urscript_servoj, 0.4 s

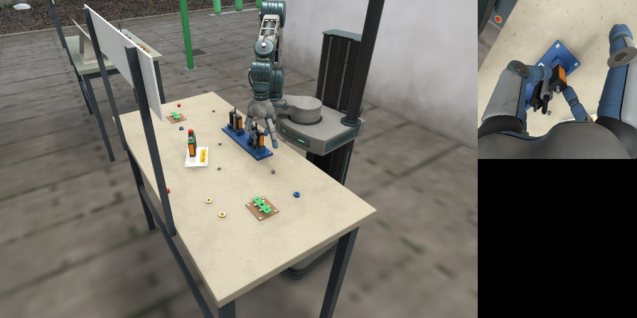R joints 54 -94 -9 136 0 53 46, 345 19 96, 0 0 -100, 99 -12 0, 32, tips 0 -25 157, 105 0 152, 0 26 157, -105 0 151. Torso joints 575. Base. Camera 1042 828 732, -48 -66 -58, -80 60 -2
servoj([0.9498, -1.6387, -0.1614, 2.3777, 0.0039, 0.9263, 0.8047])
rq_move(203)
set_thumb([0.000, -0.025, 0.157])
set_index([0.105, 0.000, 0.152])
set_middle([0.000, 0.026, 0.157])
set_ring([-0.105, 0.000, 0.151])
set_torso([0.575])
set_base([0.000, 0.000, 0.0000])

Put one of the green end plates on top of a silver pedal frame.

servoj([0.9485, -1.6378, -0.1972, 2.3454, 0.0045, 0.9940, 0.8045])
rq_move(189)
set_thumb([0.000, -0.030, 0.157])
set_index([0.124, 0.000, 0.139])
set_middle([0.000, 0.030, 0.157])
set_ring([-0.123, 0.000, 0.140])
